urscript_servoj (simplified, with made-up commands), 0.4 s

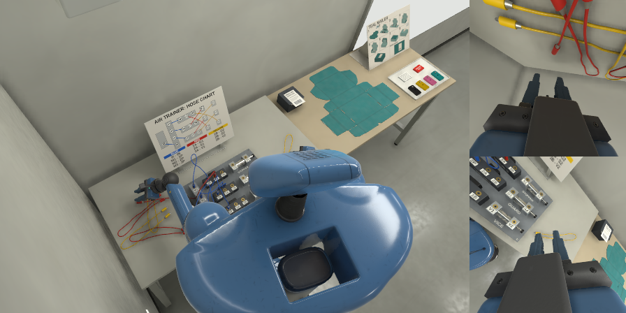R joints 31 -2 142 37 -109 -82, 434 -279 255, 60 30 -74, 79 -37 50, 22. L joints 10 11 88 -46 -77 -104, 541 453 85, 19 75 -63, -98 16 -11, 33. Torso joints 701. Base. Camera -262 286 1586, 49 -20 -85, -32 -95 4
right: servoj([0.5344, -0.0435, 2.4840, 0.6371, -1.9034, -1.4355])
right: rq_move(195)
left: servoj([0.1661, 0.1874, 1.5320, -0.8099, -1.3509, -1.8215])
left: rq_move(166)
set_torso([0.701])
set_base([0.000, 0.000, 0.0000])

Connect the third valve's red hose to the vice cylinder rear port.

left: servoj([0.1624, 0.2058, 1.3934, -0.8383, -1.2979, -1.8421])
